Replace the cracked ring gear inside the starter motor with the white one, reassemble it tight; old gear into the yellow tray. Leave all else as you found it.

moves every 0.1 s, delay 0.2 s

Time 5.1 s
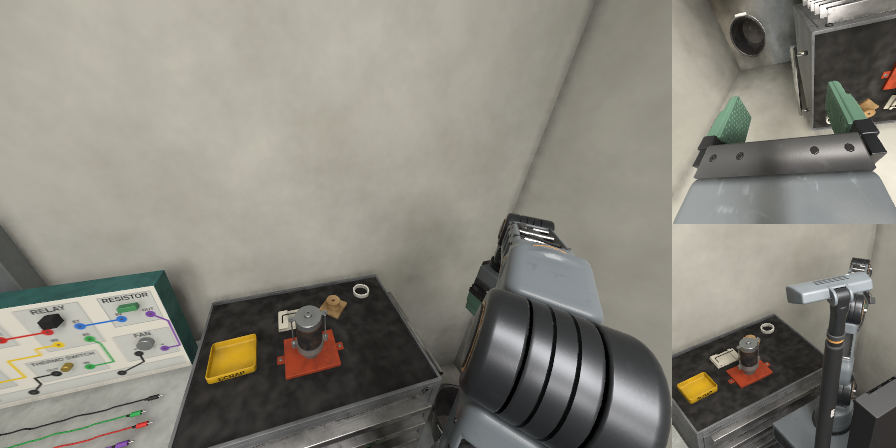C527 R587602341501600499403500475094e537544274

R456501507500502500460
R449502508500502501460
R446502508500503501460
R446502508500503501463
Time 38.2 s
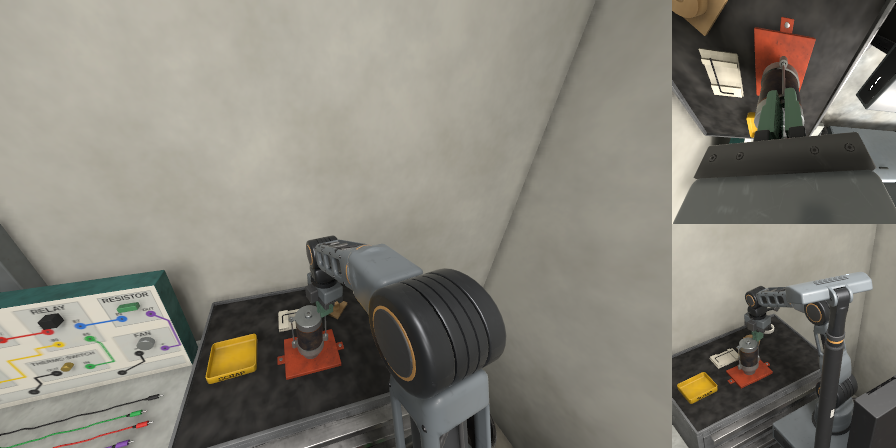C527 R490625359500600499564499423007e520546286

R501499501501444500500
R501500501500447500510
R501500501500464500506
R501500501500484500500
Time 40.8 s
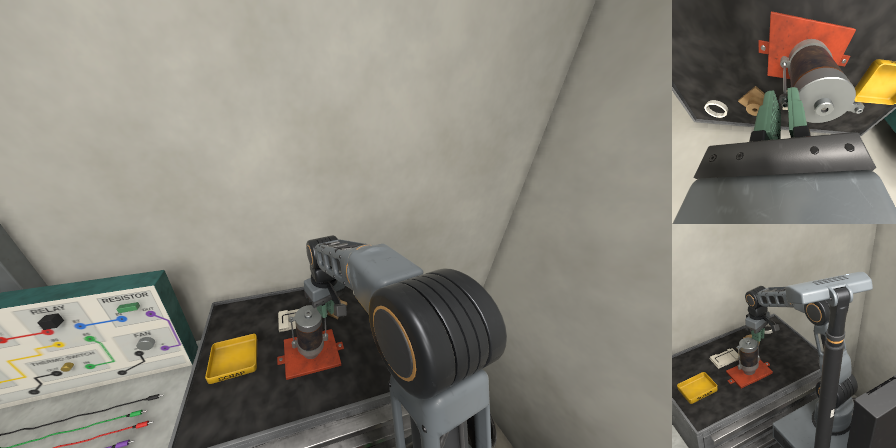C527 R490625359501600500412501453013e520546286

R500500500500556500500
R500500500500556500500
R500500500500556500500
R500500500500556500500
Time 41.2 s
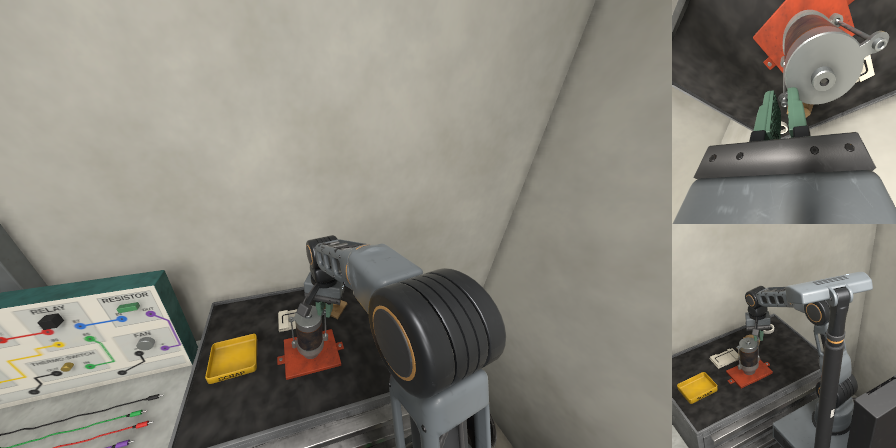C527 R490625359501600500406501534013e520546286

R500500500500556500500
R500500500500556499500
R500499500500556499500
R500500500500556500500
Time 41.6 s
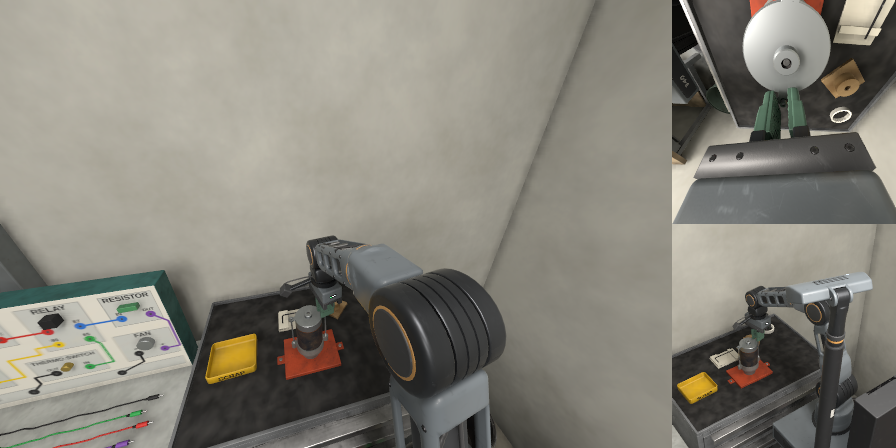C527 R490625359501600500462501592013e520546286

R500500500500556500500
R501500500500556500500
R500500500500552500487
R500500500500535500500
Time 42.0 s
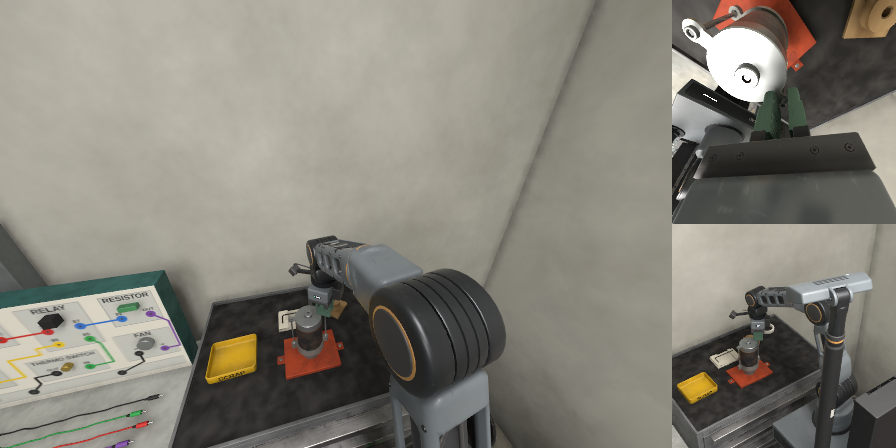C527 R490625359501600499543500590013e520546286

R500500500500514499500
hold
R500500500500494500500
R501500501500475500500
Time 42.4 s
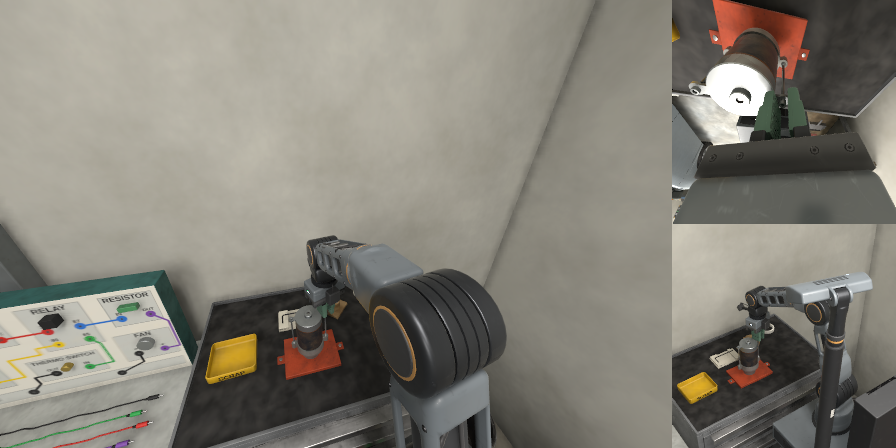C527 R490625359501600500582499557013e520546286

R501500501500455501500
R501500501500445501500
R501500501500443500500
R501500501500443500500
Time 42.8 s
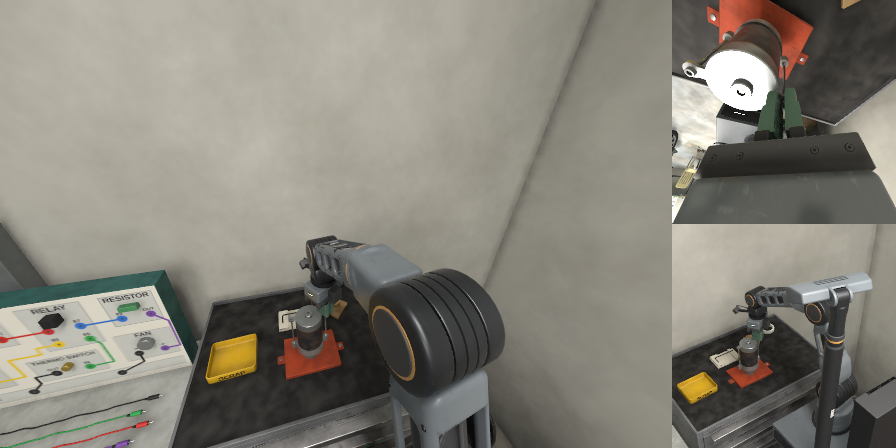C527 R490625359501600499558500581007e520546286

R501500501500443500500
R502500501500443501500
R502500501500443501500
R501500501501444500500
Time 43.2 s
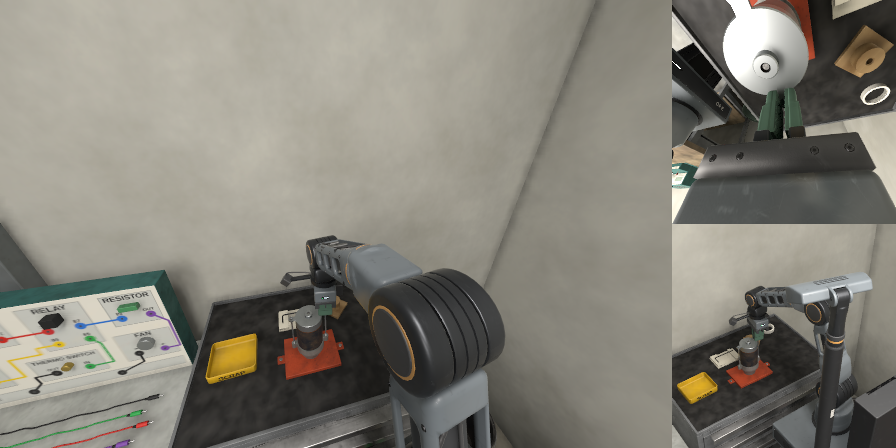C527 R490625359501600499479501598007e520546286

R501500501501443500500
R501500501500442500500
R501500501500443500500
R501500501500443500500
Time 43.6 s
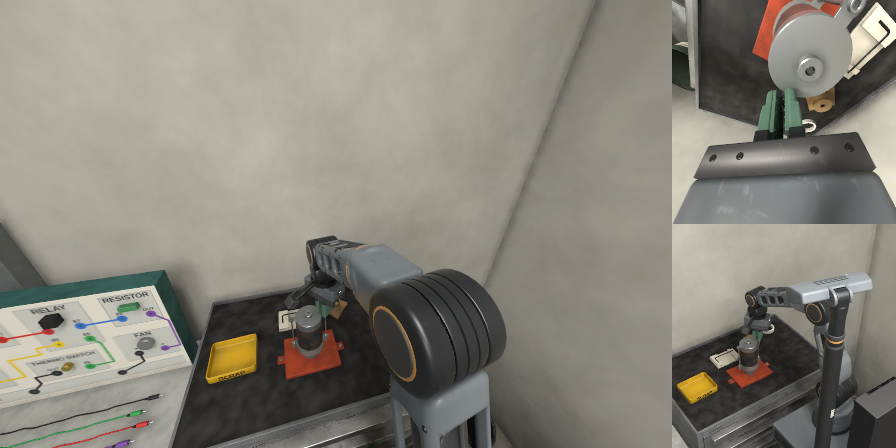C527 R490625359501600500413501550007e520546286

R501500501500444500500
R501500501500443500500
R501500501500443501500
R501500501500443501500
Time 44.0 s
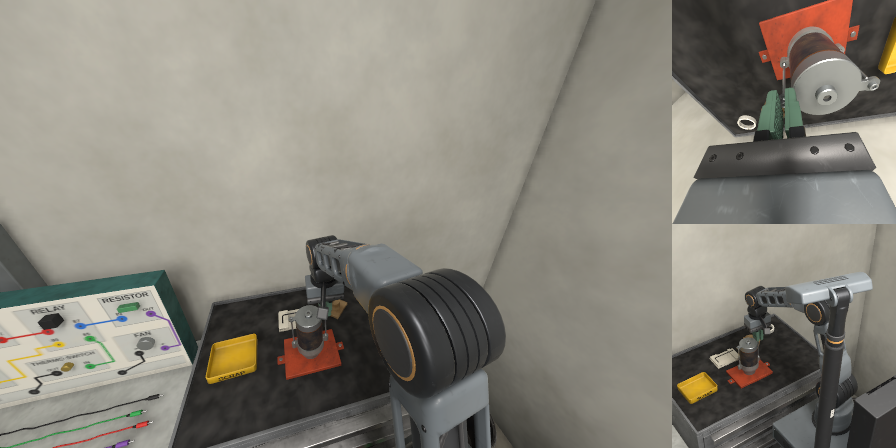C527 R490625359501600499405501470007e520546286

R501500501500442500500
R501500501501443500500
R501500501500444500500
R501500501500443500500
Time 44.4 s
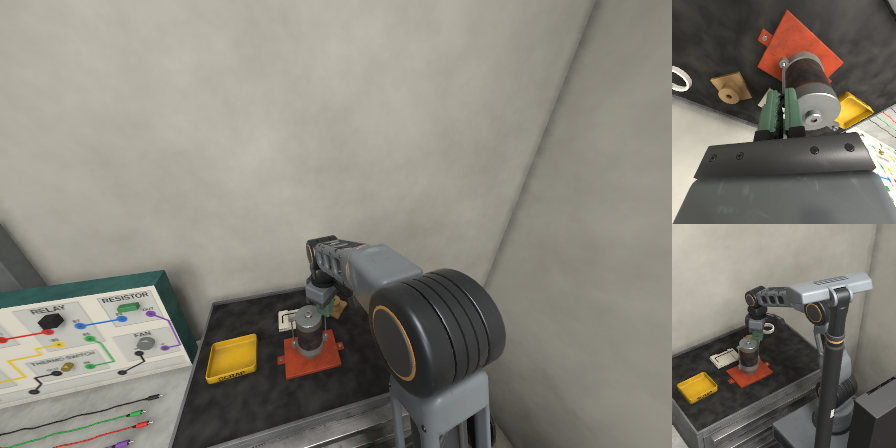C527 R490625359501600499459500409007e520546286

R501500501500442500500
R501500501500443501500
R501500501500443501500
R501500501501443501500
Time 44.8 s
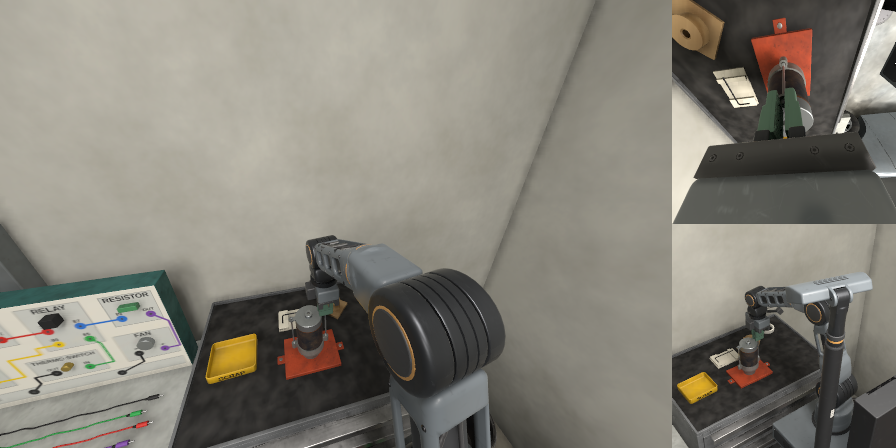C527 R490625359501600499539499408007e520546286

R501500501501443500500
R501500501500443500500
R501500501500446500500
R501500501500467500500
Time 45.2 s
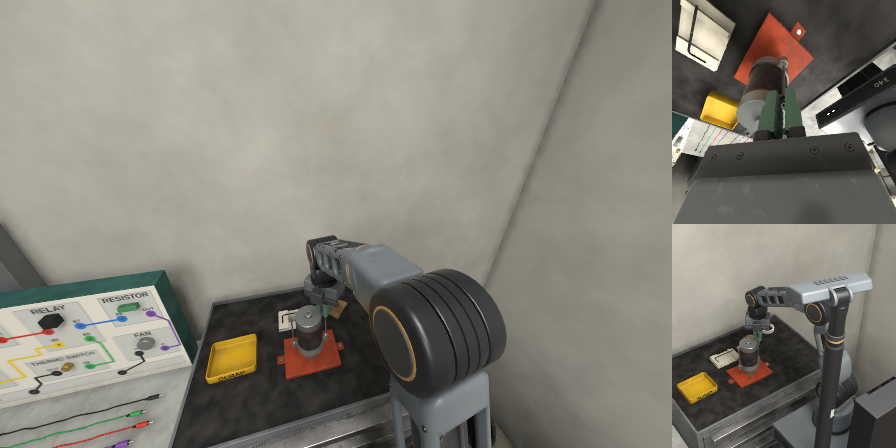C527 R490625359501600500594499467007e520546286

R501500501500488500500
hold
hold
R501498501
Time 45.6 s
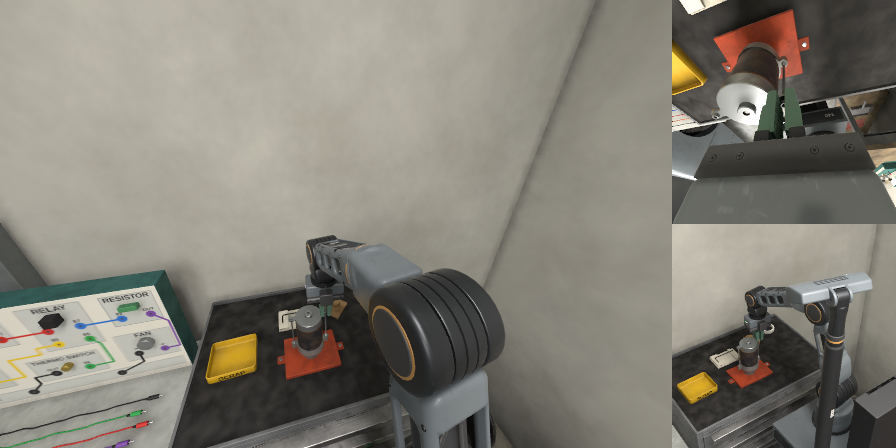C527 R490625359501600499598499518007e520546286

hold
R501498501
hold
hold
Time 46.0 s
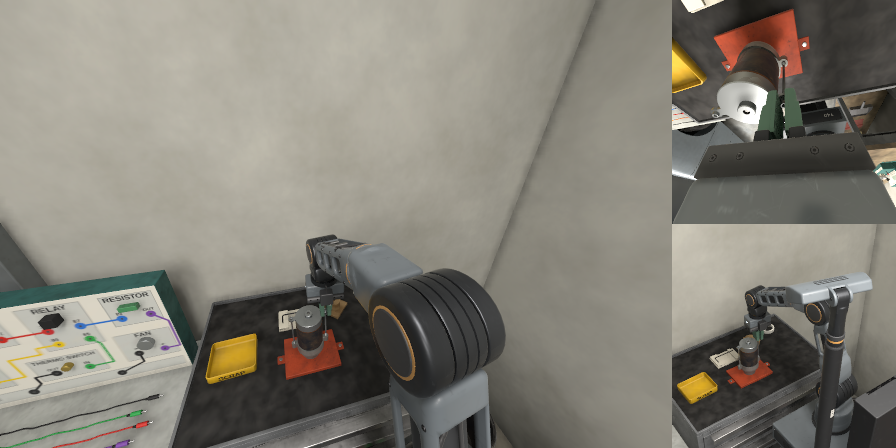C527 R490624359501600499598499518007e520546286

hold
R500500500
R500501500501500500510
R500501500500500500506
R501501500
hold
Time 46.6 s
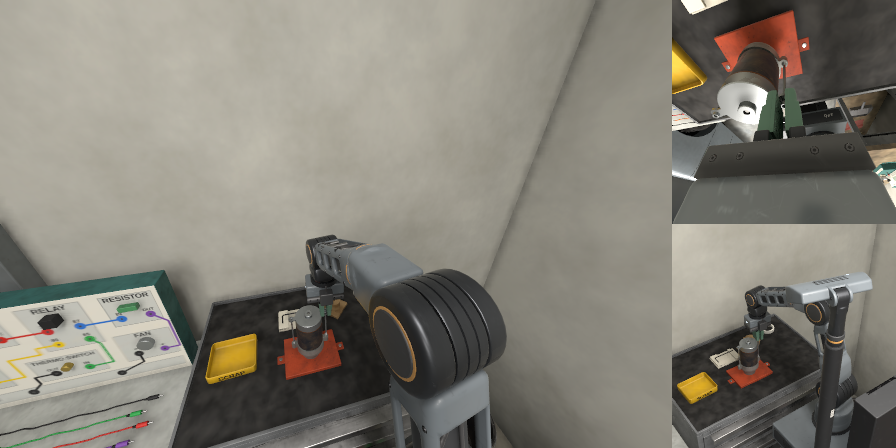C527 R490624359501600500598499518007e520546286

hold
hold
hold
hold
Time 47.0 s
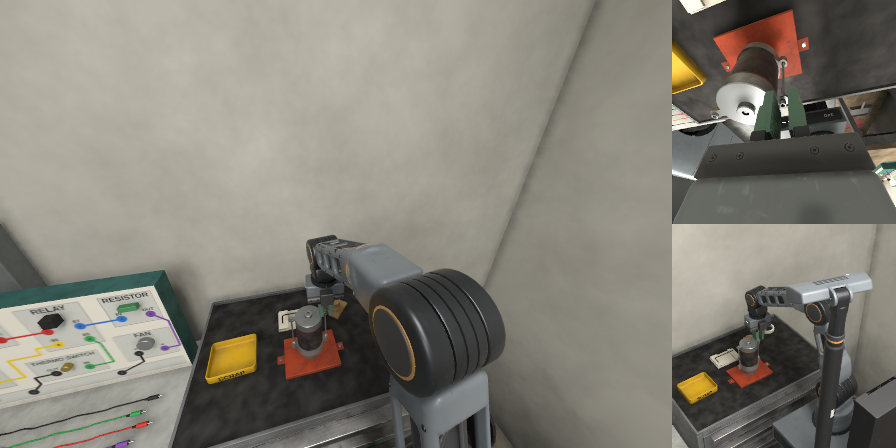C527 R490624359501600499598499518013e520546286

R500495500
R500491500500502500507
R499490500501510500500
R497492499500520500500
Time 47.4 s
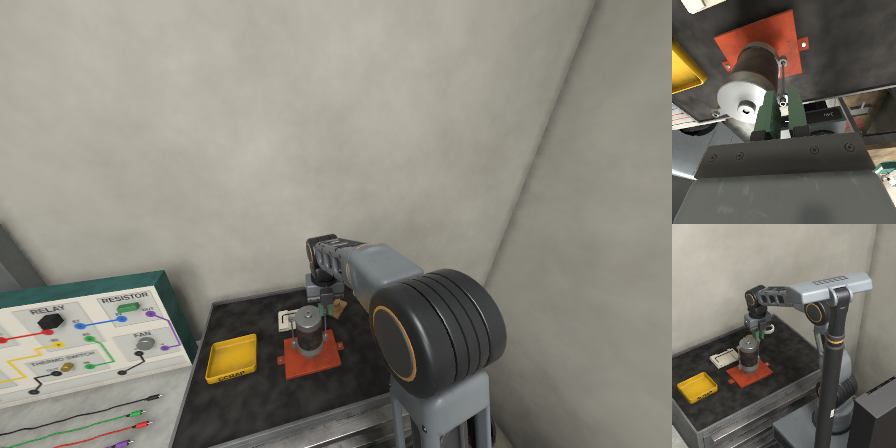C527 R490623359501600499598499517013e520546286

R493493498500533500500
R489494497500544500500
R486494496500551500500
R485495496500555500500
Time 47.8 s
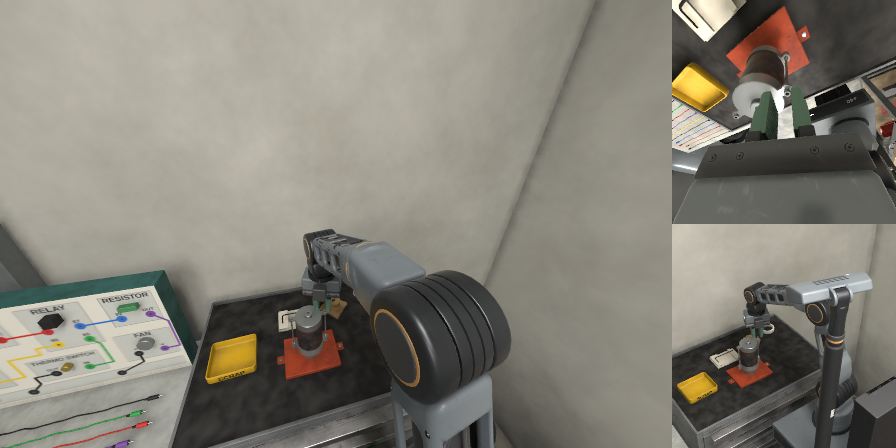C527 R488620359501600500598499480020e520546285

R485497496500556499500
R485498496500556499500
R484499496500556500500
R484499496500557500500
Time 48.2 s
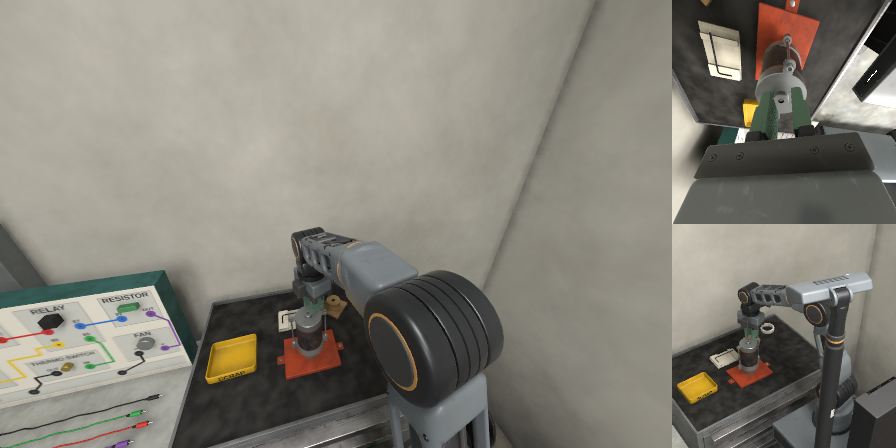C527 R482618357501600500554499416020e519546284

R484500496500556500500
R484501496500556500500
R485502496500556500500
R485503496500556500500
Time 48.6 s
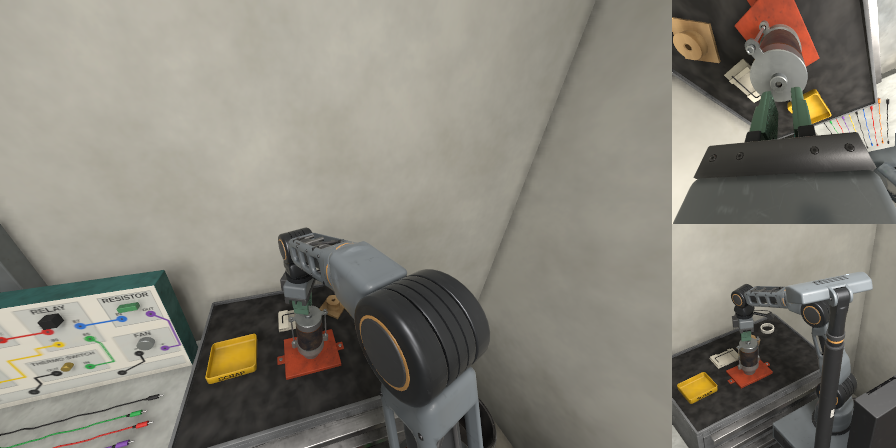C527 R475618355501600500474500403020e517547285

R487505496500552500500
R489506497500545500500
R493505498500533500500
R497504499500520500500
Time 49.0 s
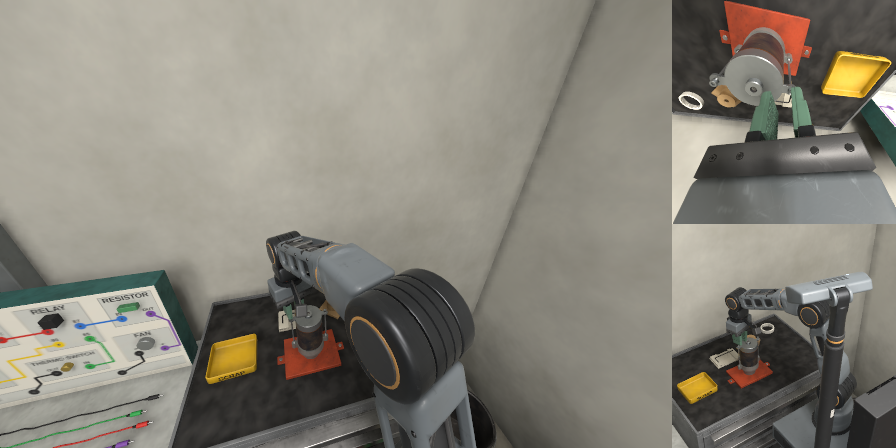C527 R469619354501600500413501450020e514547286

R500502500500509500500
R500501500500503500500
hold
hold
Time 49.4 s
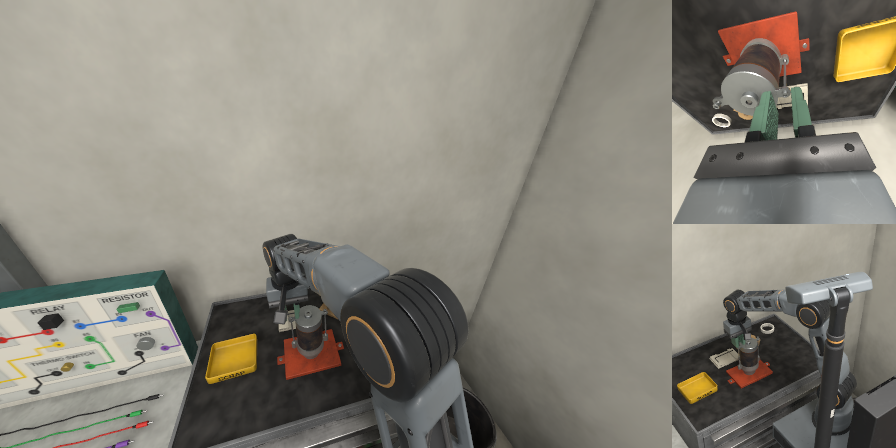C527 R467621353501600500403501475020e513548287

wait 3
R500504500500500501494
R500508501
R500510501
R500509500
R500506500
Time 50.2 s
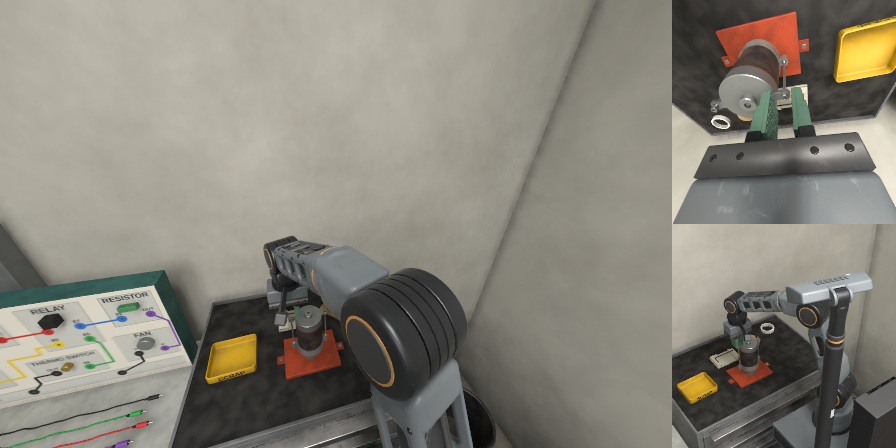C527 R467623353501600500403500475020e513548287

hold
hold
R500500500500500500486
hold
